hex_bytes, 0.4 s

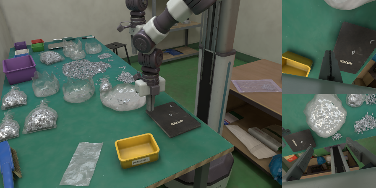R -22 324 961, 0 100 0, -44 0 90, 104. L 13 487 728, -3 100 -4, 90 5 44, 2. Camera 1303, -2 49 87, 100 5 0

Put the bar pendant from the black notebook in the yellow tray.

8008008008008008000004F349E81D89D7DF7FDFFF
